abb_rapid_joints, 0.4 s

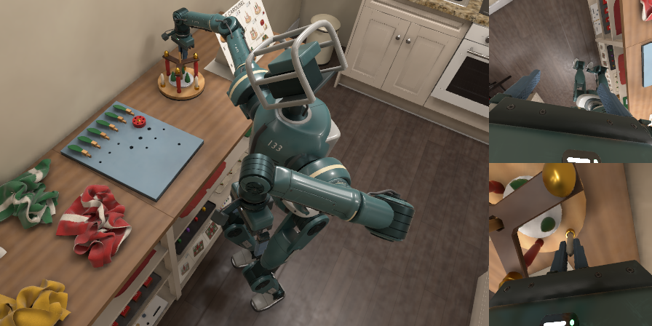R joints 56 106 -90 46 -59 73 -85, 107 -802 95, 1 0 -100, 34 -94 0, 13. L joints -5 133 38 98 -41 106 -147, 333 303 449, 0 0 -100, 0 -100 0, 110. Torso joints 426. Base. Camera 581 668 1232, -32 -54 -78, -90 43 8
T_ROB_R: MoveAbsJ [56.0,106.0,-90.3,46.0,-58.7,73.4,-84.5], vmax, fine, tool0;
T_ROB_R: g_MoveTo 12.6;
T_ROB_L: MoveAbsJ [-5.3,133.4,37.9,98.0,-40.7,105.8,-147.3], vmax, fine, tool0;
T_ROB_L: g_MoveTo 110.0;
Set_torso [425.9];
Set_base [0.0,0.0,0.0];

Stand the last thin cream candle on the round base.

T_ROB_R: MoveAbsJ [56.5,105.4,-92.7,46.0,-57.5,71.9,-85.3], vmax, fine, tool0;
T_ROB_R: g_MoveTo 0.0;
Set_base [-0.1,0.0,0.0];
